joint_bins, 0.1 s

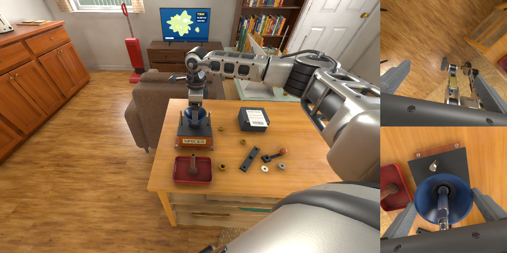R joints 80 45 -84 84 -97 88 -23, 509 -258 164, 0 0 -100, 87 -49 0, 93. L joints -25 136 38 94 131 -90 30, 417 288 426, 0 0 -100, 0 -100 0, 110. Torso joints 453. Base. Head -27 46. Camera 112 -36 547, 62 -31 -72, -45 -89 0

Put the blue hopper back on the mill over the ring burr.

128 128 128 128 128 128 128 197 128 128 128 128 128 128 128 255 128 128 128 128 128 128
